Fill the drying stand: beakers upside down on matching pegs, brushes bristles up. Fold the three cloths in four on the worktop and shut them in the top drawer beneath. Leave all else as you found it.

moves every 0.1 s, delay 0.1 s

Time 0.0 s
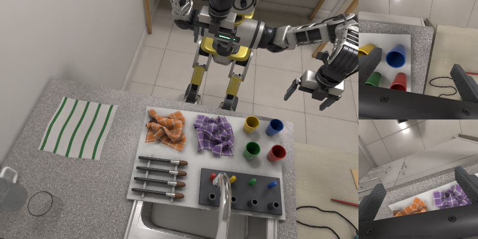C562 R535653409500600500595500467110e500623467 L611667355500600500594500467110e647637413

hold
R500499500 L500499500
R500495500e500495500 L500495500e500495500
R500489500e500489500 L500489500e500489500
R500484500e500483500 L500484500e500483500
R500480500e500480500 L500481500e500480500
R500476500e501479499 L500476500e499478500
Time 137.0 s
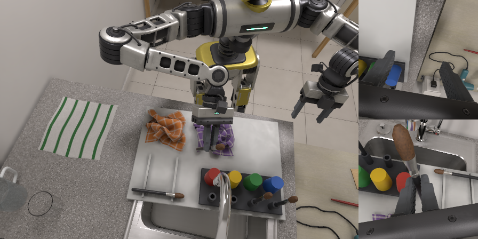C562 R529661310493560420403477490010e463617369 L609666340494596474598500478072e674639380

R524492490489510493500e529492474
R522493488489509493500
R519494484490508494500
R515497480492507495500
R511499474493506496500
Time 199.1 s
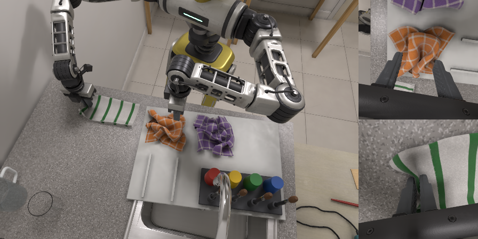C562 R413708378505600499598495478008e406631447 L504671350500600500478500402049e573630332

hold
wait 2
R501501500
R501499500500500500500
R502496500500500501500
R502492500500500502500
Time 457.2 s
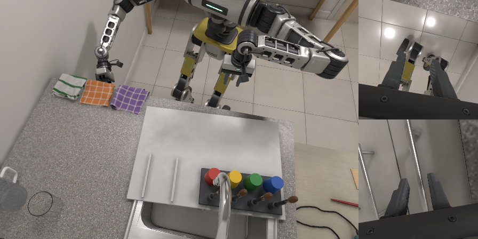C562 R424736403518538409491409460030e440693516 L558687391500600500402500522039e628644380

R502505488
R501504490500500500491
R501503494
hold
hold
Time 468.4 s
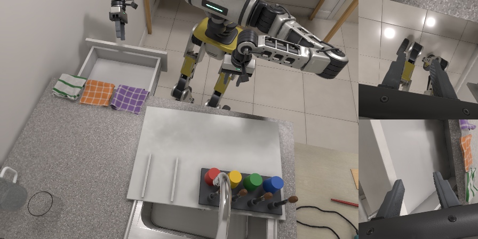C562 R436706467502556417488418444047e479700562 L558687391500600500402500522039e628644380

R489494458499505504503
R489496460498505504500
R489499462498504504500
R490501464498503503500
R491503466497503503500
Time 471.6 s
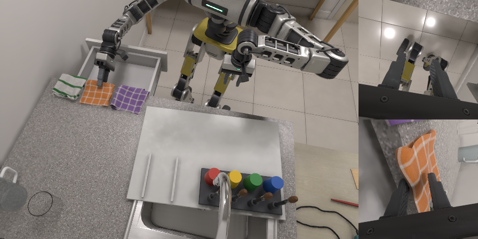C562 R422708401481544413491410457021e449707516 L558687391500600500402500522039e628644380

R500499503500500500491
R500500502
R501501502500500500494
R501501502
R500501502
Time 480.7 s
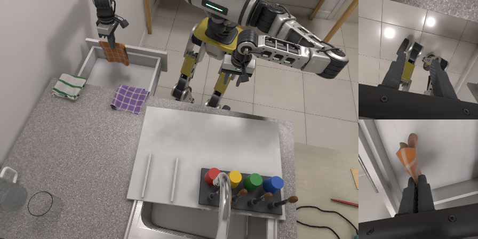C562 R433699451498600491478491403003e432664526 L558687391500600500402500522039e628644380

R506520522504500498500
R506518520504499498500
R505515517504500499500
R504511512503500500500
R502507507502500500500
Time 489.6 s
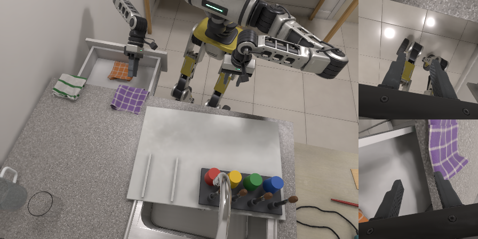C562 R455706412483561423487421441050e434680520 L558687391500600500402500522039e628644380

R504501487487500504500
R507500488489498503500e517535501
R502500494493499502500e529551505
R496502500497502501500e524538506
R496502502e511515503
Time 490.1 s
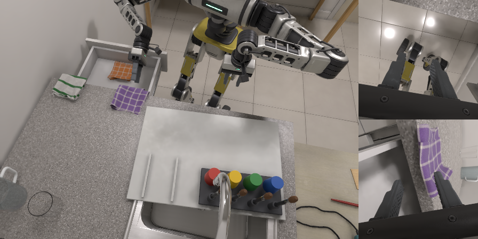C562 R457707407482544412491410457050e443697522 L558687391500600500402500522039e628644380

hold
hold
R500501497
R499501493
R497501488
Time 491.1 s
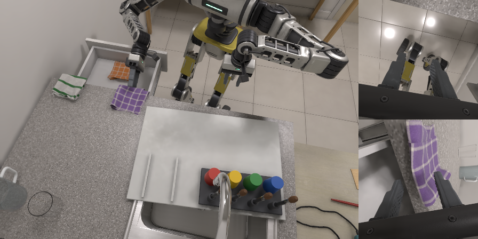C562 R454708398480544412491410457047e445702512 L558687391500600500402500522039e628644380

R498500490
R499499495500500500491
R499499499
R500499502500500500491
R500499503
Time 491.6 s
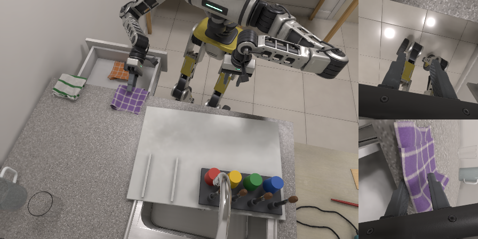C562 R454708394481544413491410457021e445702509 L558687391500600500402500522039e628644380

R500499502500500500491
R500500502
R501501503500500500494
hold
R501501502
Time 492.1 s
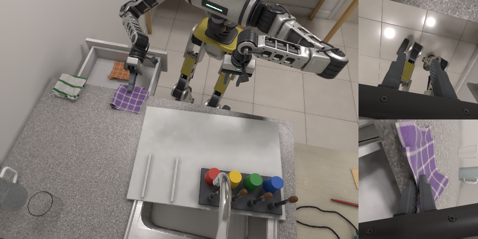C562 R454708395481544412491410457006e445702511 L558687391500600500402500522039e628644380

hold
hold
R500500500500500500490
hold
hold
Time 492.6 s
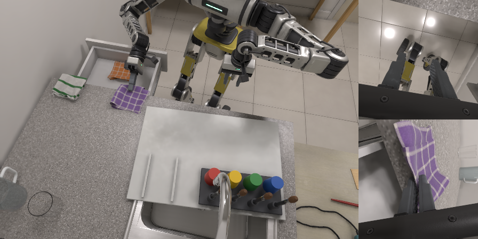C562 R454708396480544412491410457005e445702511 L558687391500600500402500522039e628644380

hold
R500501500
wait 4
R500498501501500499500
R500495501504500499500
R500490502507500498500
R500486502510500497500
R500482503512500497500
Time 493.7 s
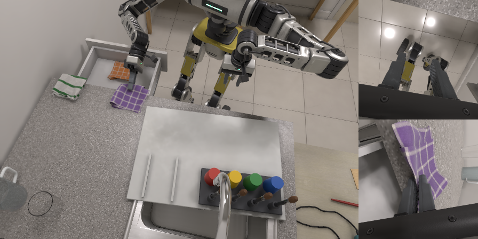C562 R454705397481551416489414450005e442698507 L558687391500600500402500522039e628644380

R501480503514500496500
R501479504514500496500
R500479506514500496500
R499479509513500497500
R498479511512500497500
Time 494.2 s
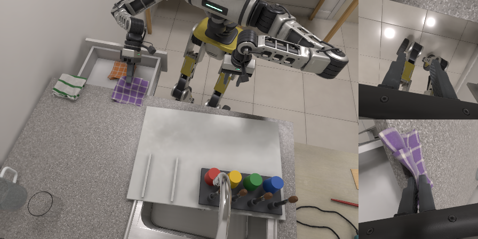C562 R454694399485571432485430430005e438688494 L558687391500600500402500522039e628644380

R497479514510500497500
R496480516509500497500
R495485516508500498500
R495493515507500498500
R494504512505500499500
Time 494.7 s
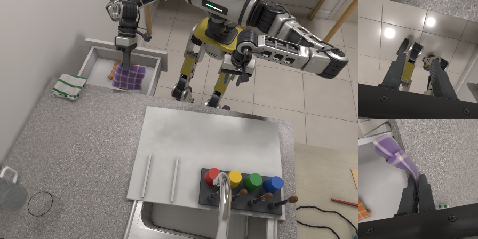C562 R452684407488583445482444419005e435680491 L558687391500600500402500522039e628644380

R493514510504501499500
R493521509503500499500
R493524507
R494526505
R495526502
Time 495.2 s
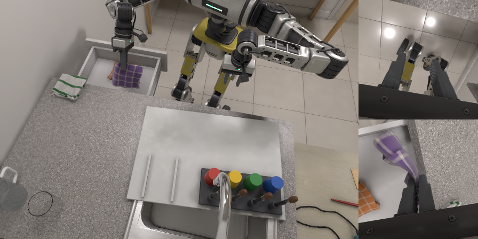C562 R448693412489586450482449416005e435683499 L558687391500600500402500522039e628644380

R497525499499500500500
R498525498498501501500
R499525497497501501500
R499524496497500501500
R498522497
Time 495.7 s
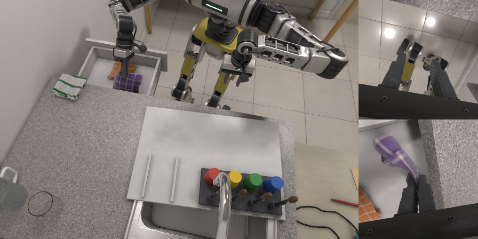C562 R447707411488584448482446418005e436688505 L558687391500600500402500522039e628644380

R498519498498500500500
R499514498
R500508499
R500503499
hold
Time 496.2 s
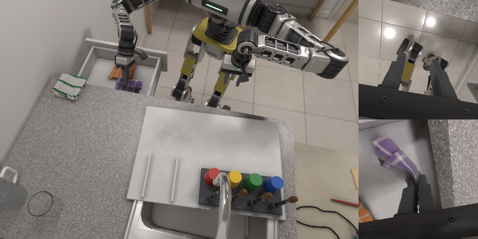C562 R446715410488583446482444419005e438691507 L558687391500600500402500522039e628644380

R500500500
hold
hold
hold
hold
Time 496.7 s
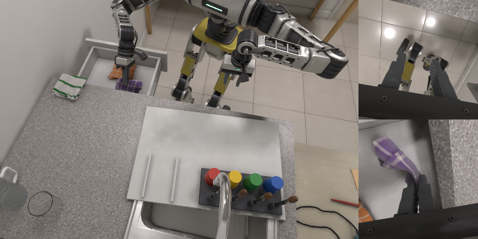C562 R446715410488583446482444419005e438691507 L558687391500600500402500522039e628644380

hold
hold
hold
R499502498
R498504495499500501500e503506497
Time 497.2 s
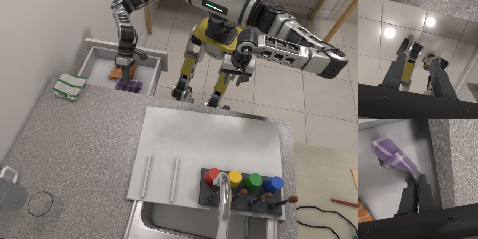C562 R446715410488583446482444419005e438691507 L558687391500600500402500522039e628644380

R497508492
R497511490499500500500
R496512489499500500500
R496512489499500500500
R498511491
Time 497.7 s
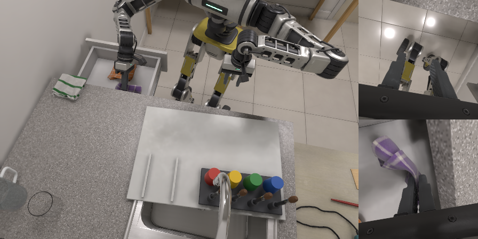C562 R444720405488582444482443420005e440694504 L558687391500600500402500522039e628644380

R499511495499500501500
R500511499498500501500
R500510503
R502509506
R503509508
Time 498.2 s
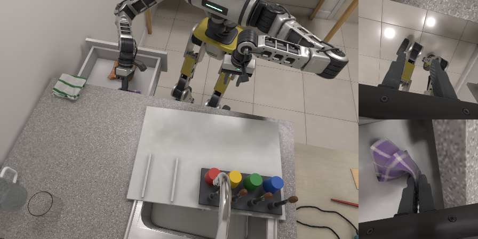C562 R444726404487581443483441421005e441696505 L558687391500600500402500522039e628644380

R503510510
R502511512
R503511512
R503510512
R504511512
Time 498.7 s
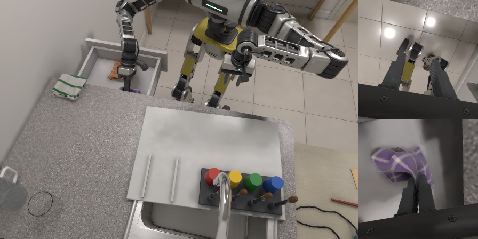C562 R445732409487581443483441421005e441696512 L558687391500600500402500522039e628644380

R503511512
R503512512
R503512512
R504512512
R504512512
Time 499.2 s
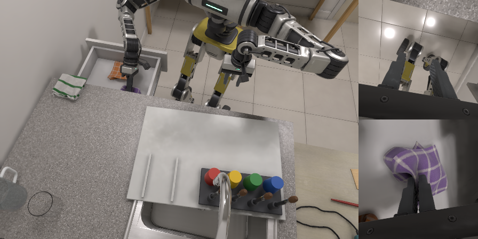C562 R447738416487581442483441421005e442696519 L558687391500600500402500522039e628644380

R503511511
R503510510
R502508508
R501506505
hold
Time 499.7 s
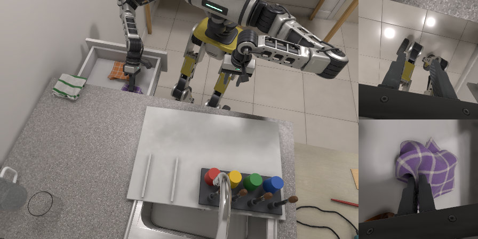C562 R448743421487581442483441421005e443695524 L558687391500600500402500522039e628644380

R500501501
hold
hold
R500498500501500499500
R499495499502500499500
R498490498504500499500
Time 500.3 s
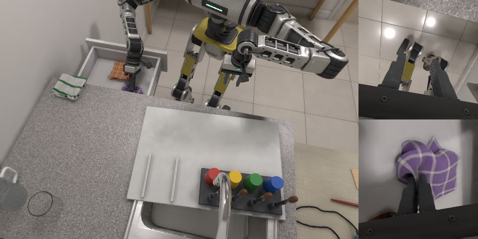C562 R448743422487581443482442421005e442695524 L558687391500600500402500522039e628644380

R498486498506500498500
R497481497507500498500
R496479496507500498500
R496479496508499498500
R496480497508498498500
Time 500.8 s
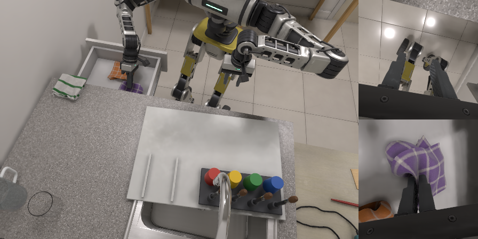C562 R446734420490588453481452414005e439692515 L558687391500600500402500522039e628644380

R495482498507496499500
R494484499507493500500
R494487499507490500500
R494489499506488500500
R493490500506487501500
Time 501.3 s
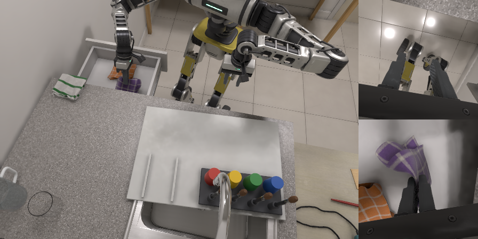C562 R444725419495594465492465407005e437689508 L558687391500600500402500522039e628644380

R493490501506486501500
R493490500506486501500
R493491500506486500500
R493491500506487500500
R493490500506487501500
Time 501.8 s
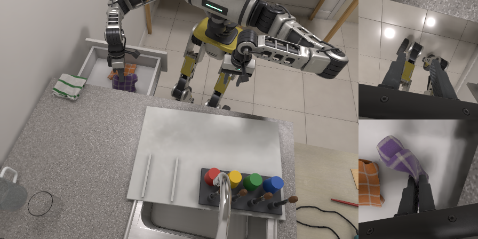C562 R440720419502597475518475405005e435685502 L558687391500600500402500522039e628644380

R493490500506486501500
R492490501506486501500
R492490501506487501500
R492491500506487501500
R492494500505486502500
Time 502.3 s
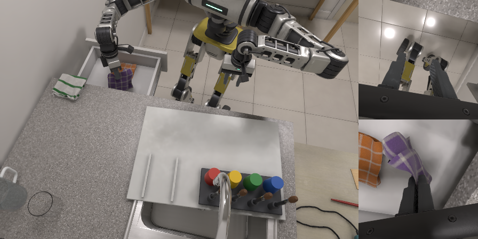C562 R436714419505599487542486410003e434680494 L558687391500600500402500522039e628644380

R492496501504486503500
R492498502504486504500e497489496
R491499502503486504500
R490500502503486504500
R490500501503486504500
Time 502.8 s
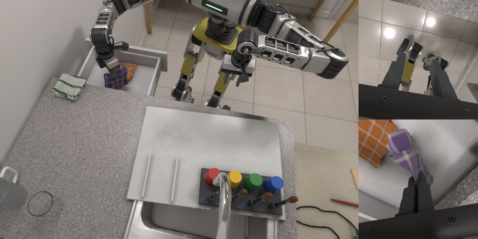C562 R431713420501600495565495424003e433676492 L558688391500600500402500522039e628644380

R491500501503486504500
R492500501502486505500
R491500501502486505500
R491501502503486504500e498492500
R490501501503486504500e497488501
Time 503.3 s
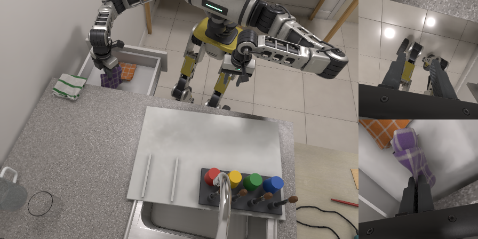C562 R426713420493600499583505444003e433673491 L558687391500600500402500522039e628644380

R490500501502486504500
R491500502503486504500
R491500501503486504500
R492500500502487504500
R493500501502489504500
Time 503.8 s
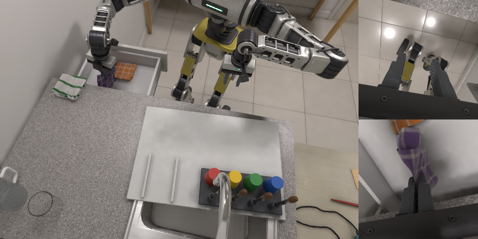C562 R421713420486599500594514468003e432670491 L558687391500600500402500522039e628644380

R495500501502492502500
R497500500501495501500
R499500500
hold
hold
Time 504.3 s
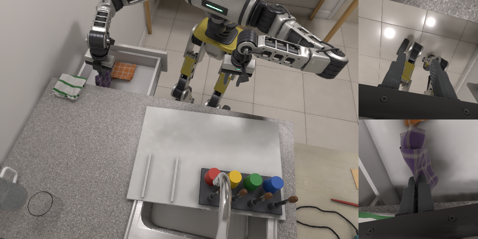C562 R419713420482598501596517478003e432670491 L558687391500600500402500522039e628644380

hold
hold
hold
hold
hold
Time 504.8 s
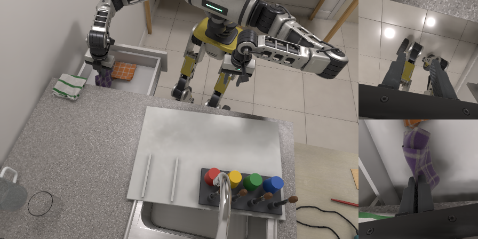C562 R419713420482598500596517478003e432670491 L558687391500600500402500522039e628644380

hold
R501502499500500501500
R502504498
R504508496500500502500
R506510495500500503500
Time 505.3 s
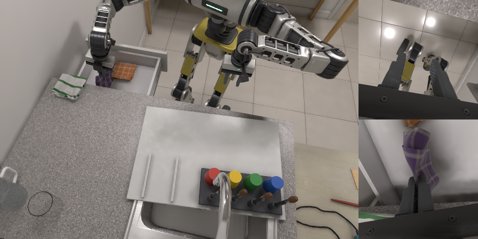C562 R420714420481598500596518478003e432671491 L558687391500600500402500522039e628644380

R508512495500500503500
R508512495500500503500
R509512494500500503500
R510512493
R511511493500500502500
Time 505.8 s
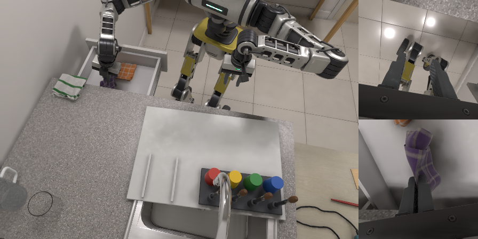C562 R425721417476597500595523478003e433674488 L558687391500600500402500522039e628644380

R511511494500500502500
R511511494501500502500
R510511494501500502500
R511511494
R512510495
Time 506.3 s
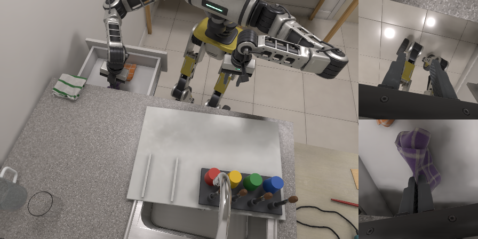C562 R431727414473596501594527478003e435677484 L558687391500600500402500522039e628644380

R513510496
R513510496
R513510496
R513510496
R513510496
